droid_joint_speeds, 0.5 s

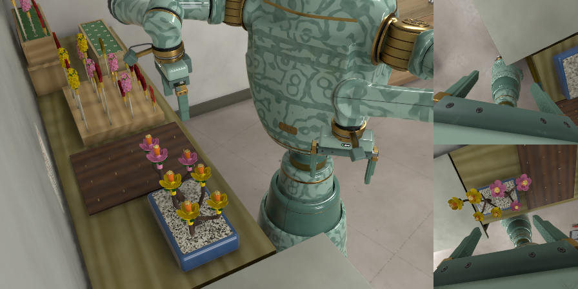R joints 106 39 -83 109 147 -125 145, 419 -156 390, -1 0 -100, -48 -88 0, 110. L joints 107 60 -108 143 -122 97 -103, 294 222 261, 0 0 -100, 41 -91 0, 110. Torso joints 387. Base. Camera 1011 473 949, -59 -51 -63, -62 79 -6

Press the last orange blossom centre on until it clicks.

done
